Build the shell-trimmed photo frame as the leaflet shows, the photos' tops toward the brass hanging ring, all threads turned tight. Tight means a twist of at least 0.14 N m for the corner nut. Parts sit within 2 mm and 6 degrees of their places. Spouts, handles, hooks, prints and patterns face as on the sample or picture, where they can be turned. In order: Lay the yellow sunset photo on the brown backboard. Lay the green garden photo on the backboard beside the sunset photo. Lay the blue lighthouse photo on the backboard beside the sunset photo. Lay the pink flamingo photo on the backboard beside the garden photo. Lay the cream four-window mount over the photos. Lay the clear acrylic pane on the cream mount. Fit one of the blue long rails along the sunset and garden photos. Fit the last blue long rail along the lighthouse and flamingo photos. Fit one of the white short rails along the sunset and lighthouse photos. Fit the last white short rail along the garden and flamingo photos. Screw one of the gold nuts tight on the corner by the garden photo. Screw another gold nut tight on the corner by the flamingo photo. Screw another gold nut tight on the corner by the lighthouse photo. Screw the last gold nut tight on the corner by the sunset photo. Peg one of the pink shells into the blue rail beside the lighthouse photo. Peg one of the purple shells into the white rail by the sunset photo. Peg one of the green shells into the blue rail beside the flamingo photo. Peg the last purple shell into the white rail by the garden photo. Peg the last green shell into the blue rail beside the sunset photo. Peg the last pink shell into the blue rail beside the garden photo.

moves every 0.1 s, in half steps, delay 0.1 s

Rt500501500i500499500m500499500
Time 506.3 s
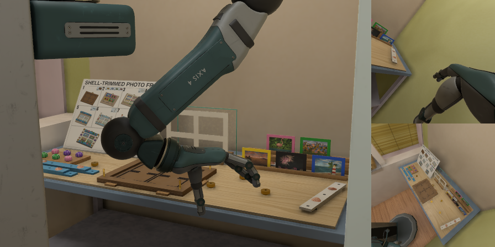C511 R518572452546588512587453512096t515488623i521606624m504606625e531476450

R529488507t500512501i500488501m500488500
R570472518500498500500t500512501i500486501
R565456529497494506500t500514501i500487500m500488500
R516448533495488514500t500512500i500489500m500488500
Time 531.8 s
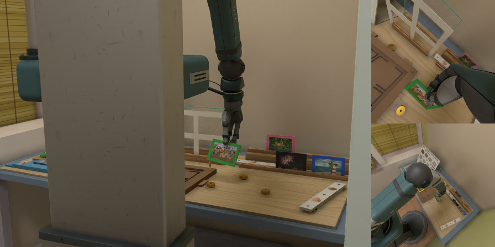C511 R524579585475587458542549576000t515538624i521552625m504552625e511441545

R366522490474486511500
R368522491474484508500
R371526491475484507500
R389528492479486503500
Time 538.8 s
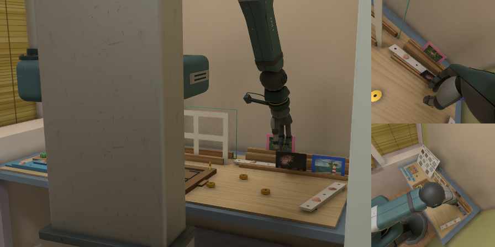C511 R580582586497599484558515580022t515529625i521565626m504566625e536452535

R632492497507498477500
R627494496506498476500
R616498497504498477500
R579516499503498484500
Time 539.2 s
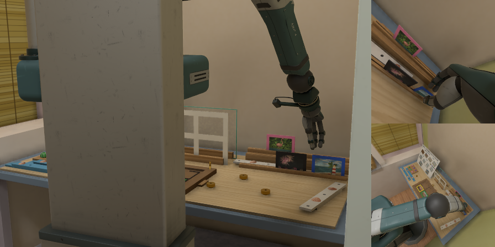C511 R604581586511599487558504581022t515529625i521565626m504566625e542458531

R538530499502498491500
R511526499
hold
hold
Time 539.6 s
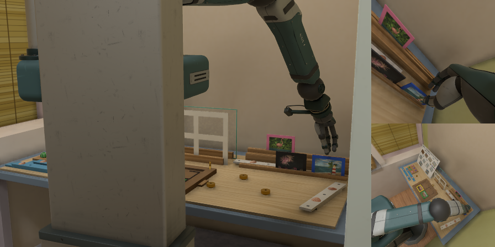C511 R612585586516598488558500582022t515529625i521565626m504566625e545466530

R499500499500500500500
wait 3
R499502501
hold
hold
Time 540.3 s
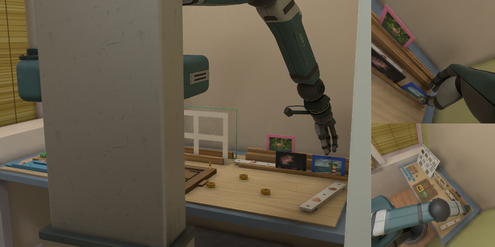C511 R612586586516598488558500582022t515529625i521565626m504566625e545467530

hold
R501510499
R501520499
R501526499
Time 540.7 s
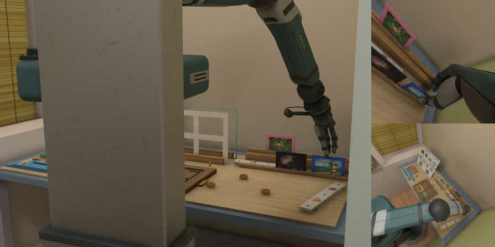C511 R612587586516598488558500582022t515529625i521565626m504566625e545467530

R501524499
R500516497
hold
R500500500
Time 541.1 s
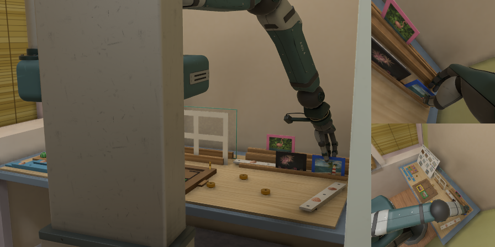C511 R612591586516598488558500582022t515529625i521565626m504566625e546471530

hold
Rt500507500i500494500m500495500
hold
Rt500507500i500494500m500495500
Rt500506500i500494500m500495500
Rt500506500i500494500m500495500
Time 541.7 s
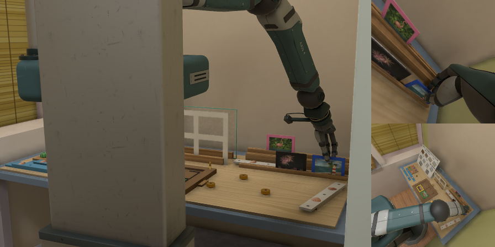C511 R612591586516598488558500582009t515536625i521559626m504560625e546471530

Rt500506500i500494500m500495500
Ri500494500m500495500
Rt500504499i500497499m501499500
Rt501510496i499495497m501498498
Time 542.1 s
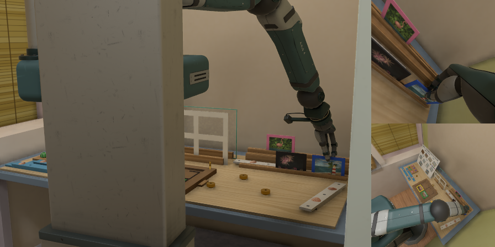C511 R612591586517598488558500582000t515539626i521553626m504556626e546471530

Rt501515494i499493496m501497497
Rt501515494i499491496m500496497
R500496500
R500476500m500495498
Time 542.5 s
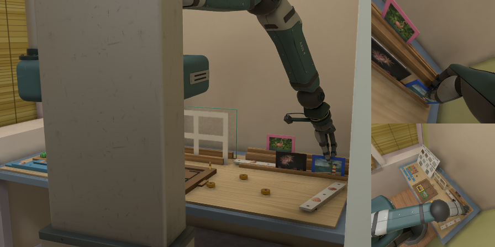C511 R612591586516598488558500582000t515542624i521554625m504557625e546471530

R496454499501502501500
R475428486500502503500
R448416472499502507500
R414424473495500514500
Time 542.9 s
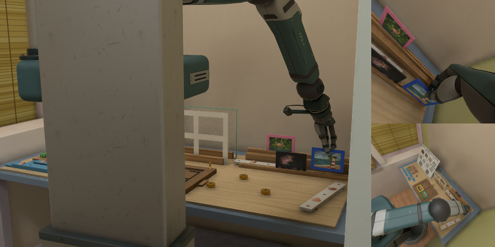C511 R609580584515598488558500581000t515542624i521554625m504556625e543456528

R386444483493500520500
R368472503490496523500
R362490518487494526500
R358502529484494526500
